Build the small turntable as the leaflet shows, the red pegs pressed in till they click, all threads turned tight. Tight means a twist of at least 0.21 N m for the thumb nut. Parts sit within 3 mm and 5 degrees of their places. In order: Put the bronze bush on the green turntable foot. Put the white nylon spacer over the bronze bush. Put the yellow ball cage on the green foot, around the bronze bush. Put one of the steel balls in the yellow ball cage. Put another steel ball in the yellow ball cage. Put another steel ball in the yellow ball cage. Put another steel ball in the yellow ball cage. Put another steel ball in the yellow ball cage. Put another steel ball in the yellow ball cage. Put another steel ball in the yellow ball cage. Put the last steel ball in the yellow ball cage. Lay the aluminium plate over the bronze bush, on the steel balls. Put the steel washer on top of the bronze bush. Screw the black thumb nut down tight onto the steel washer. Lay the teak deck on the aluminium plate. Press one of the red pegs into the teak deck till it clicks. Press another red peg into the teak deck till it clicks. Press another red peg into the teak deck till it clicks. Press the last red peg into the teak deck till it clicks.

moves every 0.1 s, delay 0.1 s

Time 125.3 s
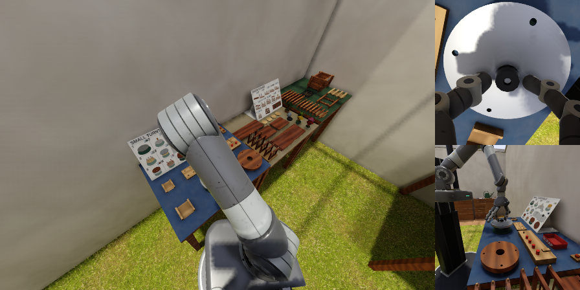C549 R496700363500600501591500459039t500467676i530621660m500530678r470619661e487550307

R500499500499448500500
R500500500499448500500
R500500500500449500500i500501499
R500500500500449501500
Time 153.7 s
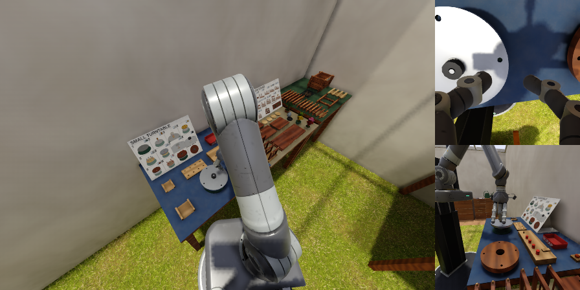C549 R515690376502600502584497554040t500468676i530624657m500531678r470624657e509543315

R520501512501452500500
R520501512501452500500
R520502512501451500500
R520502512501451500500
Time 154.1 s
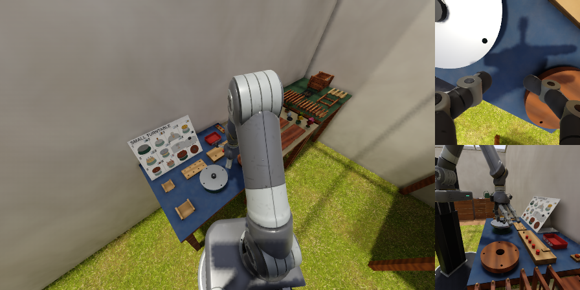C549 R524691381501600504524496597040t500468676i530625657m500531678r470624657e523542319

R520502512501451500500
R520502512501451500500
R520502513501452501500
R520503512501452501500
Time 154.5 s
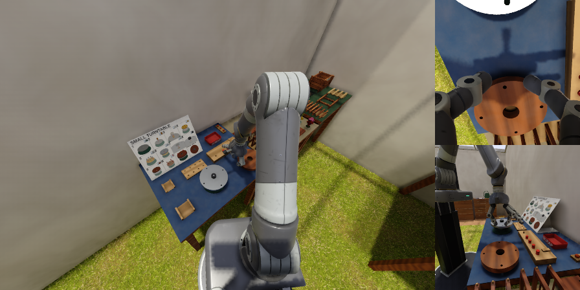C549 R533692387498600505450495586040t500468676i530625657m500531678r470624657e537544324

R520503512501451501500
R519503512500451501500
R519504513500451501500
R520505513500451501500
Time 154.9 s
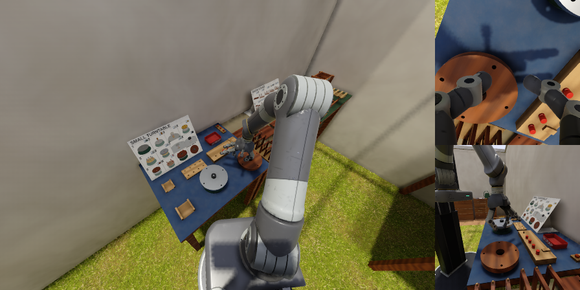C549 R542693393493600501402493519040t500468676i530625656m500531678r470624657e557551328

R520505513500451501500
R519505512500451501500
R518506512500451501500
R518507512500452501500
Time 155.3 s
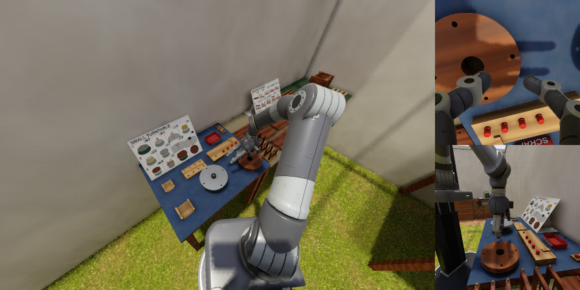C549 R550695397493600496412492454040t500468676i530625656m500531678r470624657e566557331

R518509512500452500500
R517510512500455500500
R513512510500473500500
R511514507500492500500
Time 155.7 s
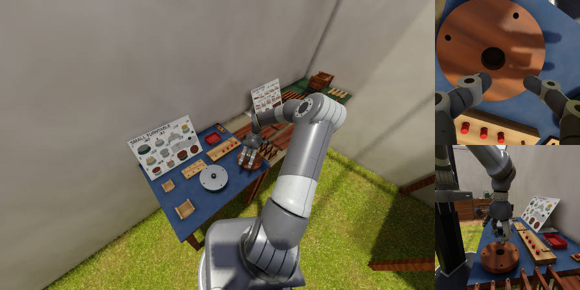C549 R558699403497600491465491407040t500468676i530625656m500531678r470624657e574566335

R506509504
R502503501
hold
hold
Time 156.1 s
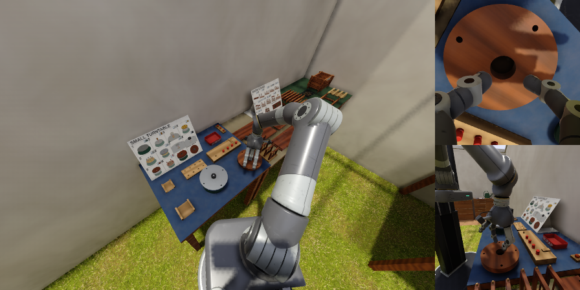C549 R561703404497600491472490404040t500468676i530625656m500531678r470624657e576570337

Rt500499500
Rt500486503i500499501m500513503
Rt500457502i500497502m500541502r500498501
Rt500430490i500495503m500560495r500499500
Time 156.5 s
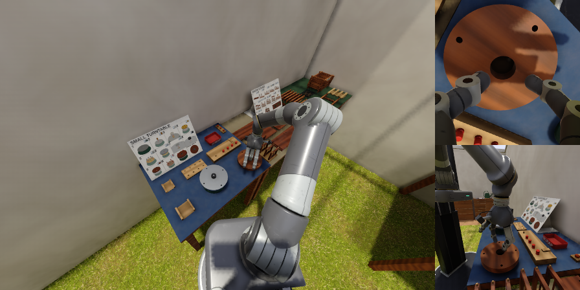C549 R561703404497600491472491404067t500455679i530624657m500545681r470624658e576570337

Rt500429481m500570482r500499500
Rt500449478i500497501m500542485r500496501
Rt500472484m500530484
Rt500487490
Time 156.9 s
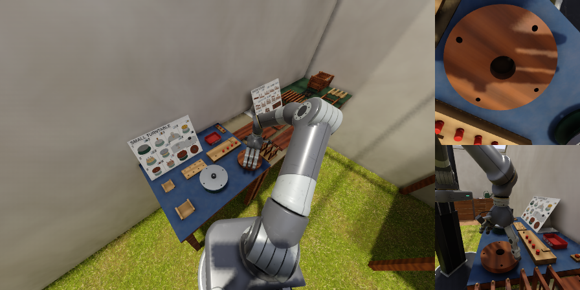C549 R561703404497600491472491405152t500389663i530619660m500607667r470620659e576570337

hold
Rt500498498
Rt500500501i500499501m500500499r500499501
R500504500t500505505i500494503m500494503r500494503
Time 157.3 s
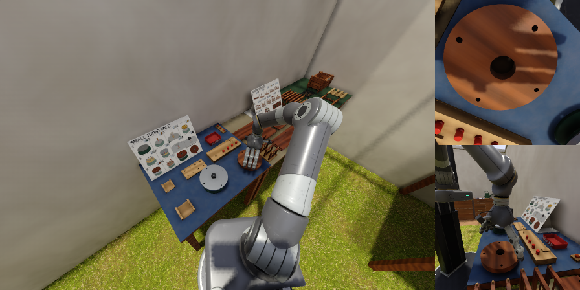C549 R561703404497600491472491405152t500382657i530619660m500618660r470617661e576570337

R500510500t500506505
R500516500t500506505m500494504r500495503
R500520501t500503502i500501500m500499500r500501500
R499522500t500505504i500499501m500498501r500498501
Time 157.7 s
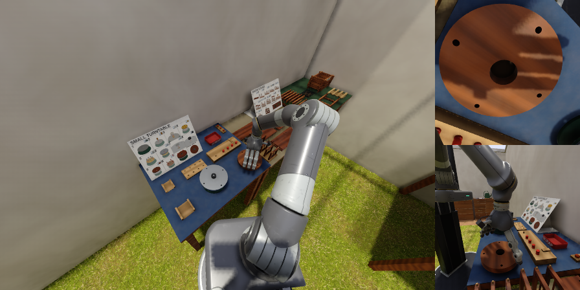C549 R561708405497600491472491405152t500387662i530613663m500612664r470611664e576572338

R499521500t500501500i500496502m500498501r500498501
R500517500t500504502i500498501m500497502r500497502
R500512500t500499499i500497501m500499501
R500507500i500499501
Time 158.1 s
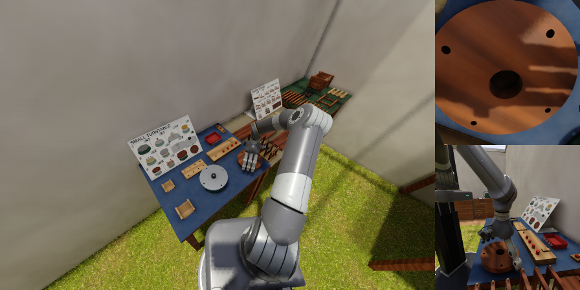C549 R561716405497600491472490405152t500391664i530611664m500610665r470609665e576578341

hold
hold
R500500500m500499501r500499501
Rt500503503i500495504m500495504r500495504
hold
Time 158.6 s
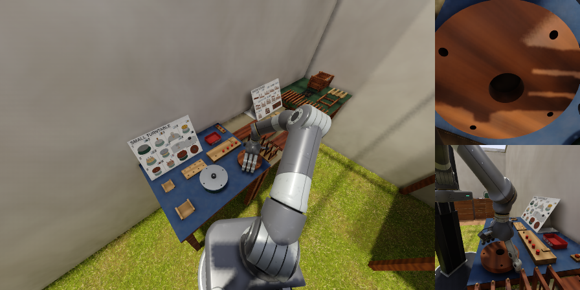C549 R561718405497600491472491405152t500389663i530610665m500610665r470609666e576579342

Rt500504503i500494504m500494504r500494504
Rt500506504i500494504m500495504r500494504
Rt500506505i500495504m500495504r500495504
Rt500499500i500496503m500495503r500496503
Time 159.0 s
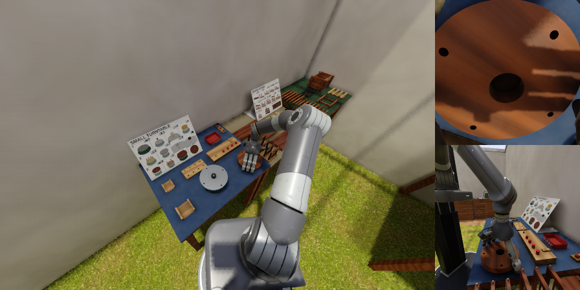C549 R561718405497600491472491404152t500393667i530603670m500603670r470602671e576579342

Rt500499499i500495503m500494504r500495503
Ri500494504m500498501r500493504
hold
Ri500495503r500495503
